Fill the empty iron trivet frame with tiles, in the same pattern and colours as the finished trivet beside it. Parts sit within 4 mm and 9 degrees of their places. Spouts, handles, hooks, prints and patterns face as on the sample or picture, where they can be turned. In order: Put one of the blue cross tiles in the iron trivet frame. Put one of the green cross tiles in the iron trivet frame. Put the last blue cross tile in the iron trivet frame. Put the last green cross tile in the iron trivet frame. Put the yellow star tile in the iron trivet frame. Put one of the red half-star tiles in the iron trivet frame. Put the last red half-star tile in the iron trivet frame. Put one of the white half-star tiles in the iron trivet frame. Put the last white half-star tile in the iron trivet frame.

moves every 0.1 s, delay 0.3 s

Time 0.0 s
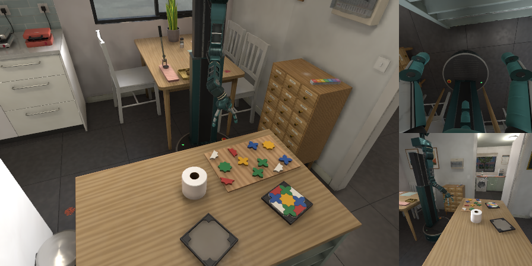C540 R548733564503600495404504527148t500416653i573542653m427542653e534650631

hold
R500497499t500506500i495497500m505497500
R500493498t500512500i490494500m510494500
R501487495500501499500i490494500m510494500
R502481491t500509500i491495500m509495500
R503473486500502498500t500506500i491495500m509495500
R504467480499502497500t500505500i491495500m509495500
R504463474499503497500t500505500i491495500m509495500
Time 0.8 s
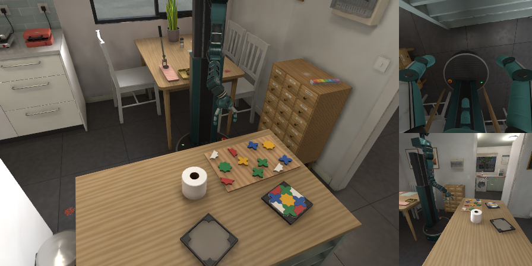C540 R548727561503600495404505528126t500428653i562536653m438536653e534650631

R505459470500503497500t500507500i491495500m509495500
R506457467499504496500t500508500i491495500m510495500
R506456466499504495500t500508500i490494500m510494500
R506456466499504496500t500508500i490494500m510494500
R506455466499504496500t500508500i490494500m510494500
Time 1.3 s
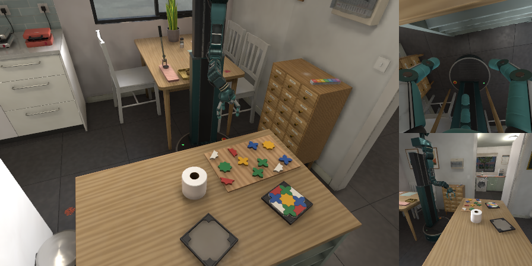C540 R551706547509599493406511533099t500438653i549528653m451528653e534650622

R507454467499504496500t500508500i495497500m505497500
R506454466499504496500t500508500i495497500m505497500
R506454466498504496500t500511500i496498500
R507455465498504495500t500503500i494497499m506497499
R507455465499504495500t500515496i479488493m521488493
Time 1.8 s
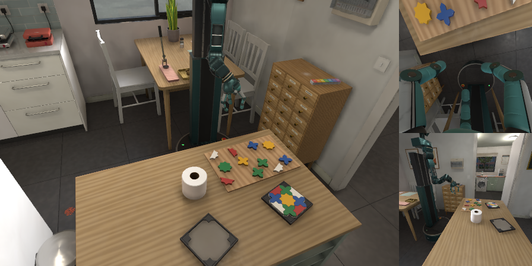C540 R555681528516598490410519540074t500450653i538522653m463522653e533648603

R506455465498504496500t500504500i499500500m501500500
R506455465498504496500t500510498i493496498m507496498
R507456465498504496500t500498502i510506503m490506503
R507456464498504496500
R507456464498504496500t500496501
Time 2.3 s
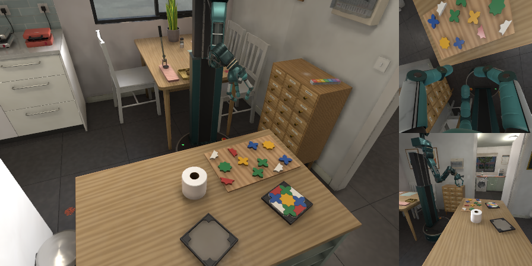C540 R559656508523596486416527546051t500462652i527516651m472516651e532639581

R507456463497505496500
R506457463497505496500
R506460465497504496500
R507464467497504496500
R506469471497504496500
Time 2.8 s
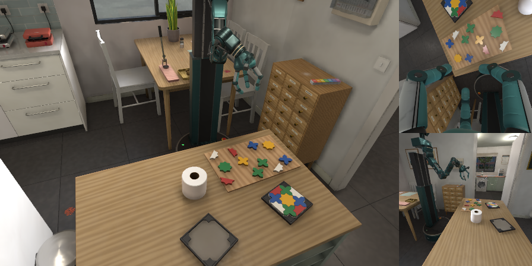C540 R563631488529594480422535552061t500460652i534519653m466519653e533624561

R504475477498503497500
R503483484498502498500
R502489489
R501494494
hold
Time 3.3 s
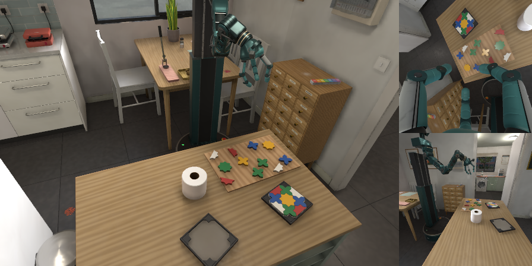C540 R566616473534591475428542555062t500460652i534520653m466520653e534611550

hold
R500500500
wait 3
B500500499
B500500494
B500500484
B500500473
R498500500500501499500 B500500463
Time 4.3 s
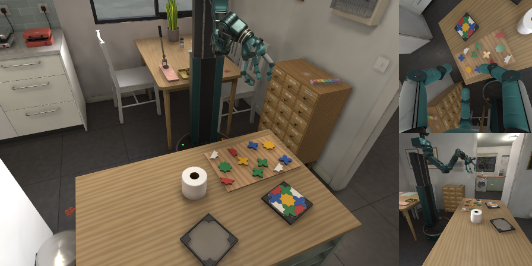C540 R566614472534591474428542555062t500460652i534520653m466520653e534609549

R497500500 B500500454
B500500446
B500500439
R499500500 B500500433
B500500428
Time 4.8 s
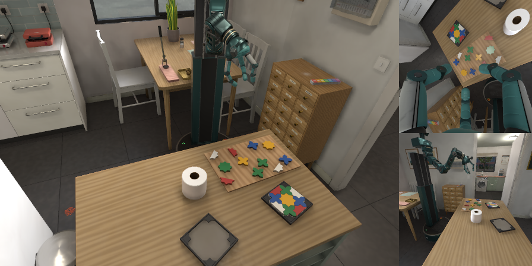C540 R543614468530590470437543564062t500460652i534520653m466520653e519609550

B500500425
B500500422
B500500421
B500500422
B500500424
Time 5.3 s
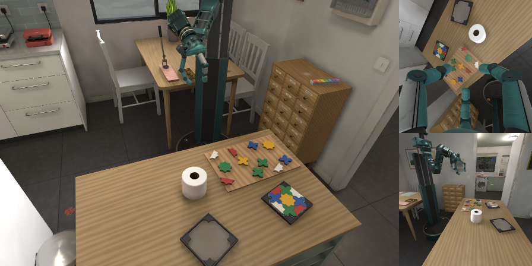C540 R496614471521590463456543579062t500460652i534520653m466520653e494609556

B500500427
B500500432
B500500438
B500500445
B500500454
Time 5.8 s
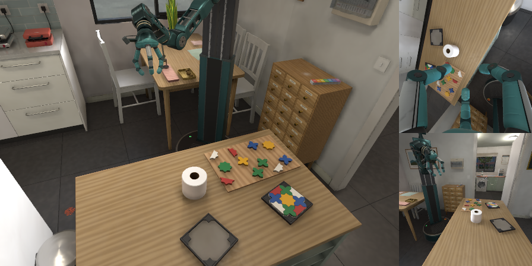C540 R448614488509590458481543588062t500460652i534520653m466520653e471609570

B500500463
R502500499 B500500472
B500500482
R502500498
B504500499
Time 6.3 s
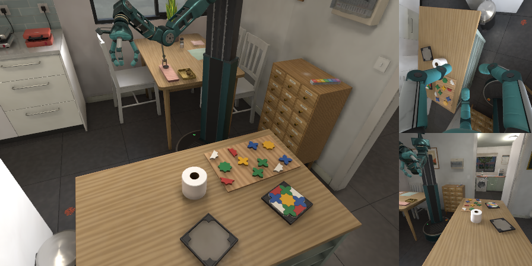C540 R421614506502590457497543590062t500460652i534520653m466520653e460609580

B512500501
B521500501
B530500501
B538500500
B546500500
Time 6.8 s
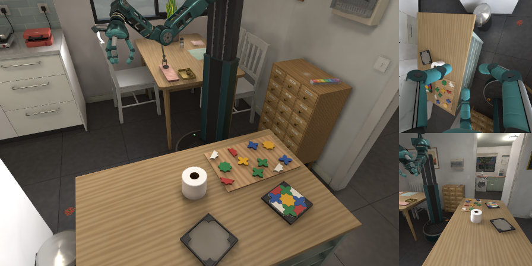C540 R417613506500590457499543590062t500460652i534520653m466520653e456609577

B552500500
B558500500
B562500500
B565500501
B567500501
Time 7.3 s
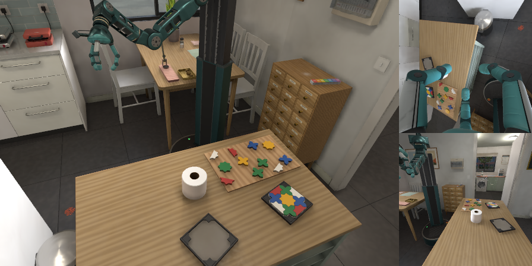C540 R401614486501590457499543590062t500460652i534520653m466520653e440609557

B568500500
B568500500
B566500500
B563500500
B559500500
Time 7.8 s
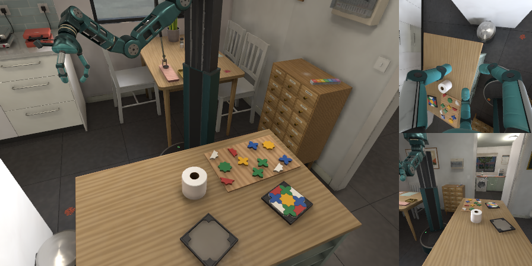C540 R378614457501590457499543590062t500460652i534520653m466520653e416609528

B554500501
B548500501
B541500500
B533500500
B524500500
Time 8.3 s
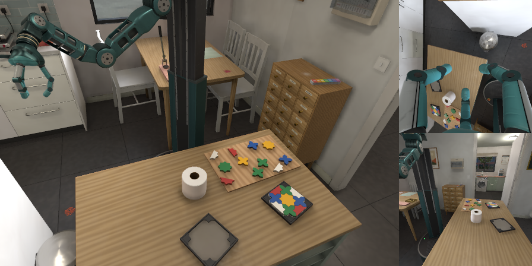C540 R357615431501590457499543590062t500460652i534520653m466520653e397609504

B515500500
hold
B501500504
B500500512
B501500522
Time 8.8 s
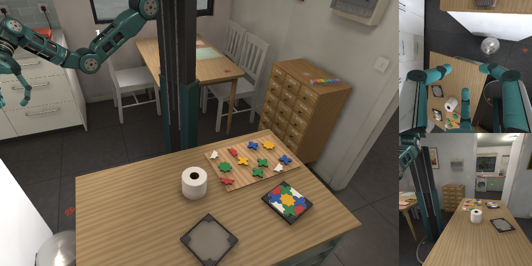C540 R348615420501590457499543590062t500460652i534520653m466520653e389609495

R500501498 B502500532
R500501497501499500500 B502500541
R501501497 B502500548
B502500555
B503500562
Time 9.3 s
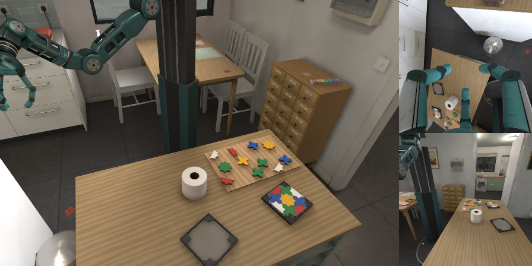C540 R359614413504590457492543590062t500460652i534520653m466520653e395609488

B503500567
R501500500 B503500572
B504500576
R501500499 B504500578
B504500580
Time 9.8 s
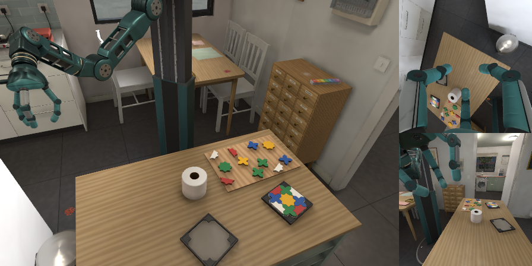C540 R394614392514591460471542586062t500460652i534520653m466520653e412609473

B503500580
B503500580
B503500577
B504500574
R499500500 B504500570
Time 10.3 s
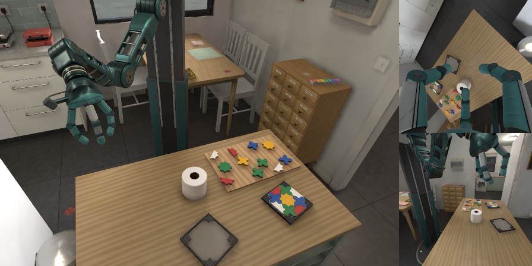C540 R446614378525591466446542573062t500460652i534520653m466520653e439609461

B503500566
B502500559
B502500552
R499499501 B502500544
B502500536
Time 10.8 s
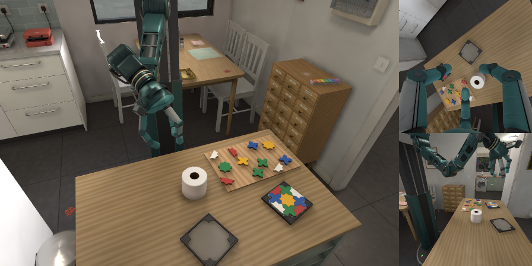C540 R493614380533591474429542556062t500460652i534520653m466520653e463609458

R498500499 B502500527
B501500517
R498500499 B500500508
hold
hold
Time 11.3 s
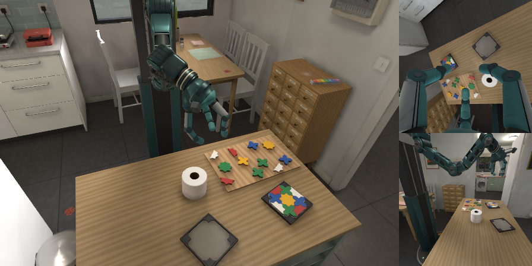C540 R517614386537591479421542545062t500460652i534520653m466520653e475609458

hold
hold
hold
hold
hold
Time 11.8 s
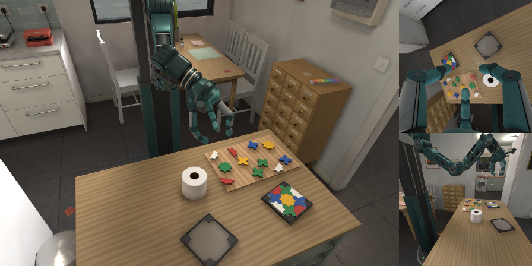C540 R518614386537591479421542544062t500460652i534520653m466520653e475609458

hold
hold
R504503498500499501500t500503500i497498500m503498500
R509507495501498501500t500508500i493496500m508496500
R517514491501497502500t500512500i489494500m511494500
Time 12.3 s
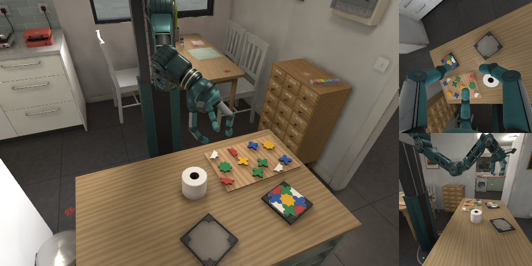C540 R518614386537591479421542544062t500460652i534520653m466520653e475609458

R523521488501495503500t500506500i496498500m504498500
R525524487501495504500t500509497i488493496m512493496
R522524488501495503500t500502500i498499500m502499500
R516518492501497502500t500505499i493496498m507496498
R510511495500498501500t500514495i484490492m516491492
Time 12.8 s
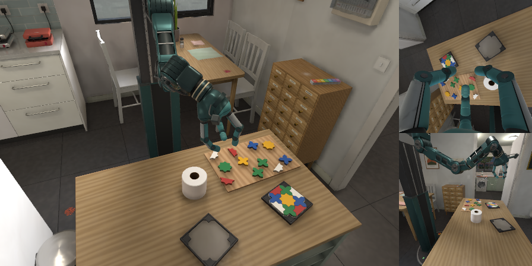C540 R527623381534593484416537540041t500471652i525514652m475514652e480603456

R504505498t500499501i501500501m500500501
R500501500500500500500t500506498i492495497m508495497
Rt500493504i510506505m490506505
R500500500t500496502
hold
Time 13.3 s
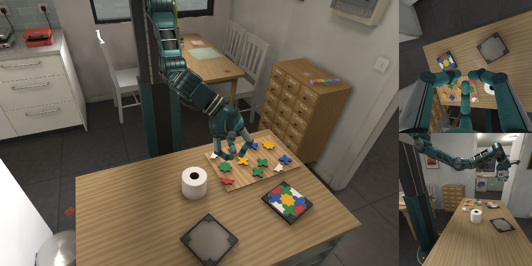C540 R532629379532594486414535537022t500478651i516509650m485509650e483599455

R500502500
R500505500e500506500
R500509500e500510500
R500512500e500513500
R500515500e500516500
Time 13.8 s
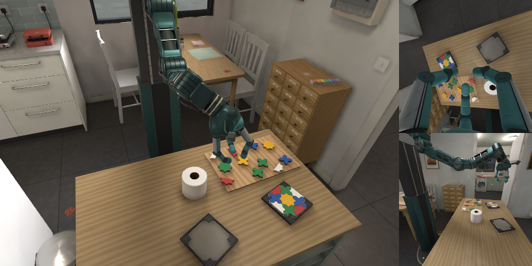C540 R532630379532594486414535537034t500474653i522513652m478513652e483600455

R500520500e500520500
R500522500e500522500
R500525500e500523501
R500525500e500522501
R500523500e500521501
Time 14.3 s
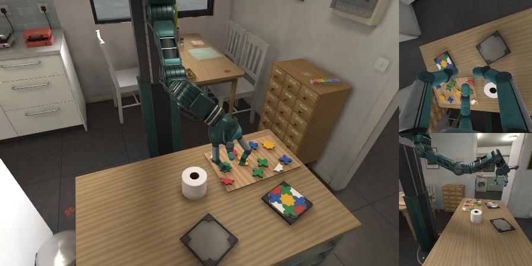C540 R532640379532594486414535537035t500474653i522513652m478513652e483610455

R500521500e500521500
R500522500e500522500
R500521500e500522500
R500521500e500522500
R500521500e500522500
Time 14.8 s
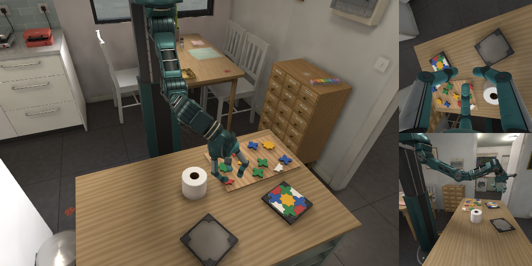C540 R532653379532594486414535537035t500474653i522513652m478513652e483622455

R500522500e500522500
R500522500e500522500
R500522500e500522500
R500522500e500522501
R500521500e500521500
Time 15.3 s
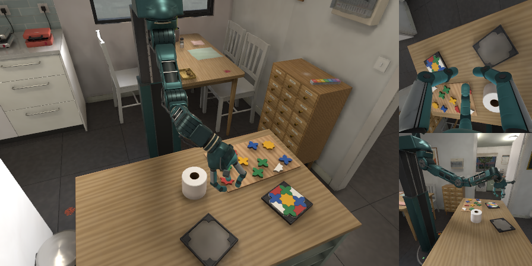C540 R532665379532594486414535537035t500474653i522513652m478513652e483634455

R500521500e500522500
R500521501e500522500
R500521501e500521500
R500520500e500520500
R500521500e500521500
